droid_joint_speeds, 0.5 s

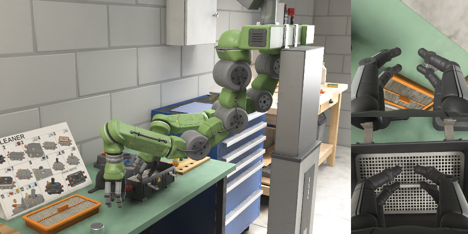R joints -60 24 41 25 130 96 -56, 451 276 852, 41 -1 -91, -1 -100 0, 21, tips 18 -21 143, 18 16 143, -18 28 146, -18 -27 147. L joints 54 0 47 64 123 144 10, 343 558 866, 0 -1 -100, -51 86 -1, 30, tips 18 23 147, 18 -23 146, -18 -23 147, -18 23 147. Torso joints 715. Base. Camera -571 1535 1480, 55 -81 -23, -83 -56 1

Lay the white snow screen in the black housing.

[0.00, 0.00, 0.00, 0.00, 0.00, 0.00, 0.00, 1.00, 0.000, 0.026, -0.011, 0.000, -0.036, -0.015, 0.000, -0.043, -0.019, 0.000, 0.043, -0.021, 0.00, 0.00, 0.00, 0.00, 0.00, 0.00, 0.00, 0.76, 0.000, 0.000, 0.000, 0.000, 0.000, 0.000, 0.000, 0.000, 0.000, 0.000, 0.000, 0.000, 0.000, 0.000, 0.000, 0.000]
